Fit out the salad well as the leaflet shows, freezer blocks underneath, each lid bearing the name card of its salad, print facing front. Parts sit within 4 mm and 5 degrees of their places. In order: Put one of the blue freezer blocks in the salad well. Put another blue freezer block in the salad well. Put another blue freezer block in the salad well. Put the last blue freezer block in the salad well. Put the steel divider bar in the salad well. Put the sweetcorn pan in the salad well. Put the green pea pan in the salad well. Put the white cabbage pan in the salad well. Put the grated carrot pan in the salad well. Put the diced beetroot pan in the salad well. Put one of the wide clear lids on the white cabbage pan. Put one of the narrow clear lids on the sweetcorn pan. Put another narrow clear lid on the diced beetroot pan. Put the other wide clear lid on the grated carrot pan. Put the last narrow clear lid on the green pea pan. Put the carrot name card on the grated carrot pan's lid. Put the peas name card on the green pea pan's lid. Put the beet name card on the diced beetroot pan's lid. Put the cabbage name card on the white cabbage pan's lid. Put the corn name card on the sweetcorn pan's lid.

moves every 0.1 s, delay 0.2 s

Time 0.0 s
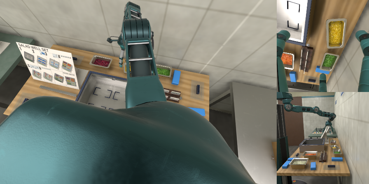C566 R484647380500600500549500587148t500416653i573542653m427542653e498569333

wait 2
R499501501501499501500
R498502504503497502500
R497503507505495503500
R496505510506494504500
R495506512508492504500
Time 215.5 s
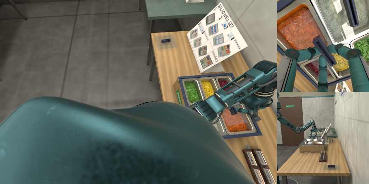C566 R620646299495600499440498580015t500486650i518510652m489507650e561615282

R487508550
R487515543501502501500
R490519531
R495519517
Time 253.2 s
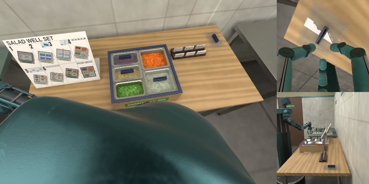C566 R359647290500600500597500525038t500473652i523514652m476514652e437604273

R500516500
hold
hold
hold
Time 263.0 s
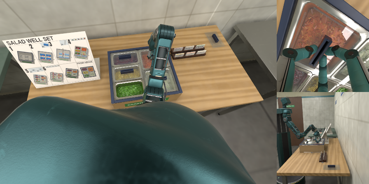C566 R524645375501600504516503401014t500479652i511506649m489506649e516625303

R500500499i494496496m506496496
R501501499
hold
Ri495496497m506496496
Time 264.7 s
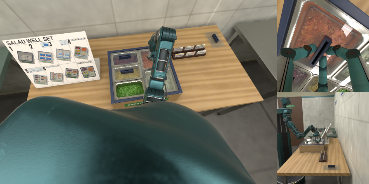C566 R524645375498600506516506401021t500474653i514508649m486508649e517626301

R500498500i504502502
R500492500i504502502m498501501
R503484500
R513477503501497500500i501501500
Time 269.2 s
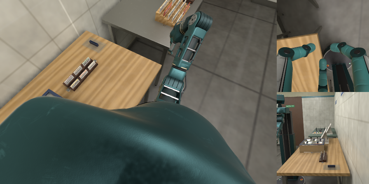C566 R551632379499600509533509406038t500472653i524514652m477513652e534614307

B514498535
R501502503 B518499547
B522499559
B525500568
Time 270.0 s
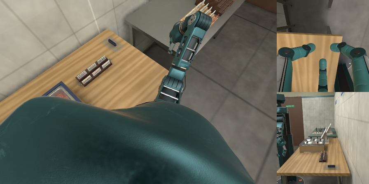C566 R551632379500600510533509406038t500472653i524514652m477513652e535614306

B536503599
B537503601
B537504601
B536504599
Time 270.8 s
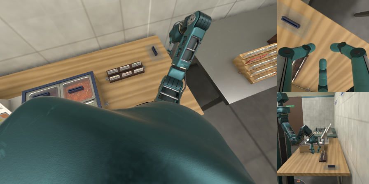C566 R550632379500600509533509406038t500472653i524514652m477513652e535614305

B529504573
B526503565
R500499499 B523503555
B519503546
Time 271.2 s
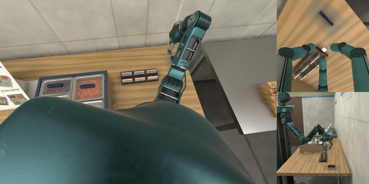C566 R550632379500600509533509406038t500472653i524514652m477513652e535614306

R501499499 B516502537
R501500499 B512502525
B508502516
R502500499
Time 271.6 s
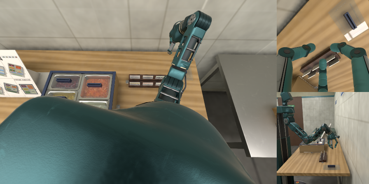C566 R551632379500600509533509406038t500472653i524514652m477513652e534614307

hold
hold
R499499499
hold
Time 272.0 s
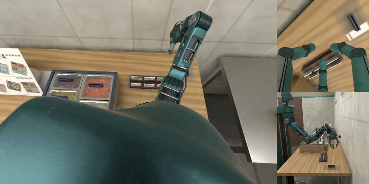C566 R551632379500600510533509406038t500472653i524514652m477513652e534614308

hold
hold
hold
R508506498500499500500 B500500500
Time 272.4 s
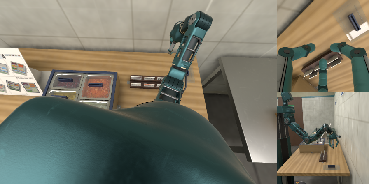C566 R551632379500600510533509406038t500472653i524514652m477513652e534614308

R517514497501498500500
R528523495501496499500
R536529492502495499500
R541533489502495499500
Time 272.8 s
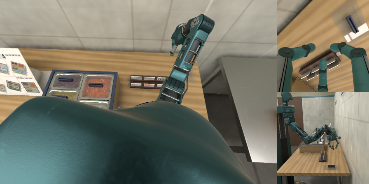C566 R556636378500599510535510407038t500472653i524514652m477513652e536615307

R542534487502495499500
R540532486502495499500
R535529487502495499500
R526522489501496499500
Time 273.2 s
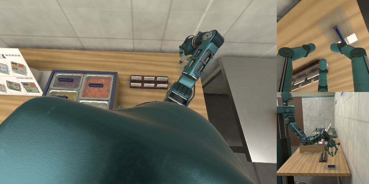C566 R572649374500599512542511410038t500472653i524514652m477513652e542616301

R517514492
R509506496501499499500
R503502499
R500500500500500500500
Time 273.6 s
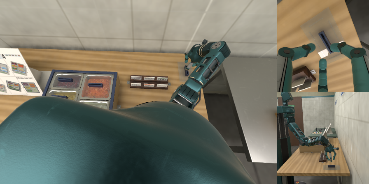C566 R582657370500599514546512412038t500472653i524514652m477513652e547616297

hold
hold
R499510500
R499520501
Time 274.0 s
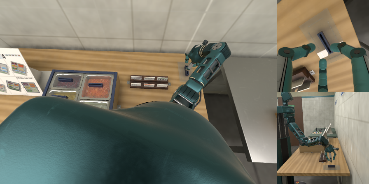C566 R582657370501599514546512412038t500472653i524514652m477513652e548616297

R499529501
R500530501
R500527500
R500518500
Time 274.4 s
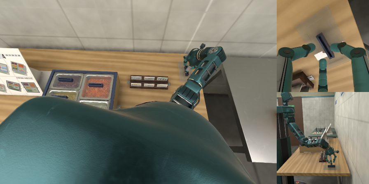C566 R582666370500599514546512412038t500472653i524514652m477513652e547617297

R500509500
hold
hold
Rt500503500i498499500m502499500
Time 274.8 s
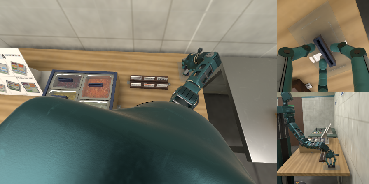C566 R582672370500599514546512412038t500472653i524514652m477513652e547617296

Rt500509500i493496500m507496500
Rt500504500i497498500m502499500
Rt500505498i494496498m506496498
Rt500509496i488493495m512493495
Rt500512495i484491492m516491492
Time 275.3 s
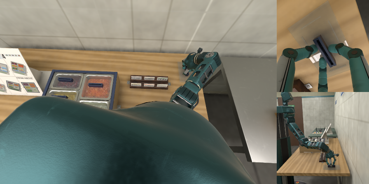C566 R582672370500599514546512412028t500478653i520511652m481511652e547617296

Rt500508497i488493495m511494495
hold
Rt500505498i488493494
hold
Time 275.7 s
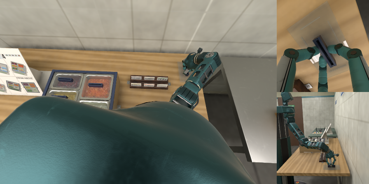C566 R582672370501599514546512412017t500484650i518510652m487507650e547617296

R500499500m508495496
R500493500i487492494
R499484500t500505497i487492493
R495472500i486492493m509495495
R488463499500499500500t500506497
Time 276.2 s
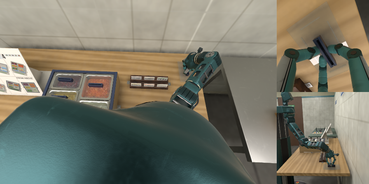C566 R582671370501599514546512412016t500485650i518510652m488507650e547617296

R475462497500497500500t500505498
R462466495500495500500
R453474493500494500500
R448481491499493500500
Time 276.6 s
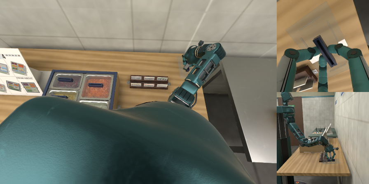C566 R575657369501599514549512414016t500486649i518510652m488507650e544619296

R446489488499492500500
R446493486499492500500
R447497483500492500500
R447498481500492500500
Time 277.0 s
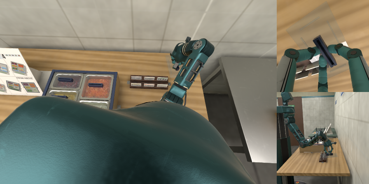C566 R554650365500599514557512419016t500486650i518510652m488507650e535626294

R448499478500492501500
R449499476499492501500
R451499473499492500500
R453499471499492500500
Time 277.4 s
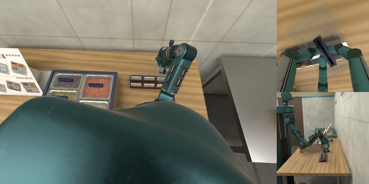C566 R533649357499599515566512426016t500486650i518510652m488507650e525633288

R458499471500492500500
R463499472500493501500
R473499478500495501500
R483500485499497500500
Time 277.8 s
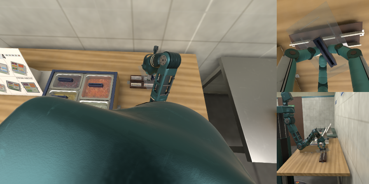C566 R514648345498599514574511433016t500486650i518510652m488507650e516638281

R492500493499498500500
hold
hold
hold
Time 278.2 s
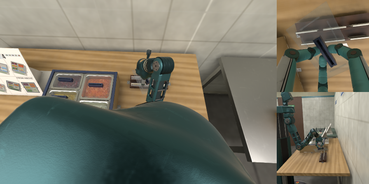C566 R508648340497599514576511436016t500486650i518510652m488507650e512640276

R500498500
R500493500e500493500
R500486500e500486499
R500479500e500479500
R500474500e501477503
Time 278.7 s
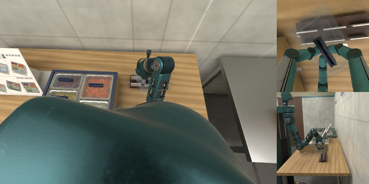C566 R508648340497599513576511436016t500486650i518510652m488507650e513640276

R500471500e501476504
R500475500e500477502
R500478500e500478499
R500478500e500478500
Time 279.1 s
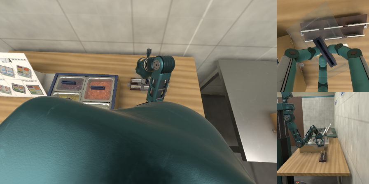C566 R508647340497599514577511437016t500486650i518510652m488507650e513640277

R500477500e500478500
R500477500e500478500
R500478500e500478499
R500478500e500478499
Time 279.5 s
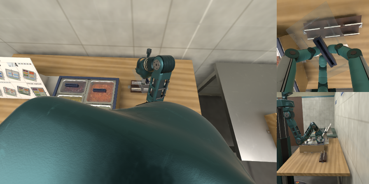C566 R508646340497599514576511437016t500486650i518510652m488507650e513640277

R500479500e500478499
R500481500e499479497
R500487500e499483495
hold
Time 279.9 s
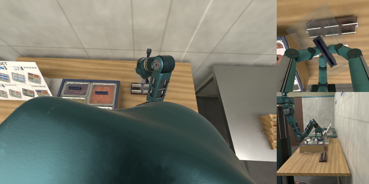C566 R508647340497599514576511437016t500486650i518510652m488507650e513640277

hold
hold
hold
hold
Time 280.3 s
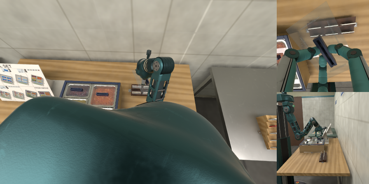C566 R508649340497599514576511437016t500486650i518510652m488507650e512640276

R490500501500497500500
R478501503500494500500
R464503505500490500500
R455505506501488500500
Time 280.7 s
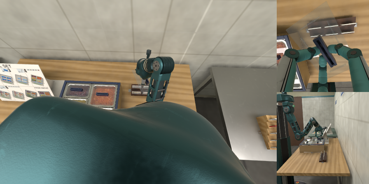C566 R507648340497599514577511437016t500486650i518510652m488507650e512640276

R447506504501486499500
R444506500500485500500
R444505496500485500500
R445505493501486500500
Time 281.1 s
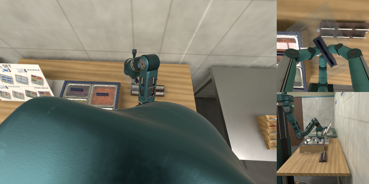C566 R490651342495599513586511451016t500486650i518510652m488507650e506640277

R445505490501486500500
R446506487501486500500
R446505484500485501500
R447505481500486501500
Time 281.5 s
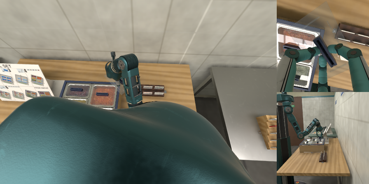C566 R467653340494599513595510469016t500486650i518510652m488507650e499640278

R449505478500486501500
R450506474501486500500
R452505471501486500500
R453505469500487500500
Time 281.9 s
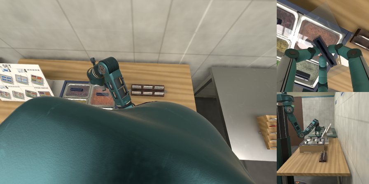C566 R445655332492599511599510489016t500486650i518510652m488507650e491639276

R455505467500487501500
R457505465500487501500
R459505462501487501500
R461504460500487500500
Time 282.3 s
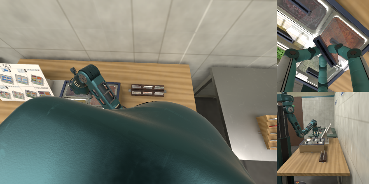C566 R426658320490599510599509508016t500486650i518510652m488507650e484639273

R463505457500487500500
R465505456500487501500
R468506454500487501500
R471506454500488501500
